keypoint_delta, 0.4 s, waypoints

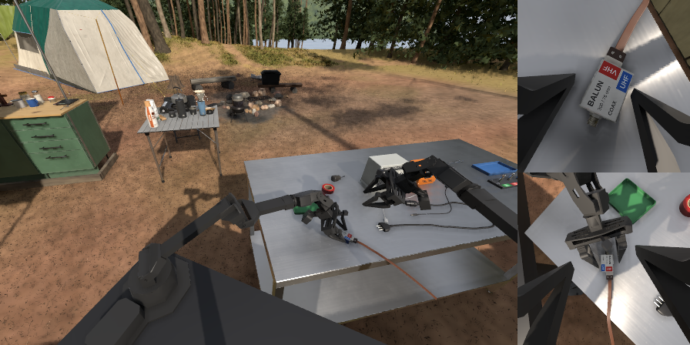R 365 461 514, -53 81 26, 43 -1 90, 66. L 331 656 519, 59 76 -26, -40 1 -92, 60. Camera 674, 0 57 82, 100 0 0

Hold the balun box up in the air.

R500500500500500500500500500 L502502500501500504497500496
